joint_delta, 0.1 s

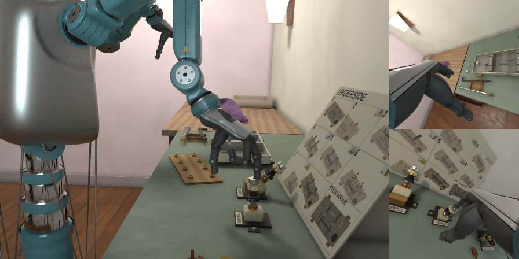R joints -20 127 -72 114 155 32 23, 147 -680 103, 0 -2 -100, 31 -95 2, 53, tips 15 4 125, 11 100 123, 6 44 74. L joints 92 -8 -63 90 44 -115 77, 463 -91 348, 0 0 -100, -100 0 0, 96, tips 15 12 123, 21 -106 124, 4 -106 125. Torso joints 324. Base. Camera -415 -1132 332, 69 70 -19, 72 -70 2

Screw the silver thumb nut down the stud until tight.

R496508524495503477497485t500500500i506470502m500500499 L500501501501500500500500 B500500501
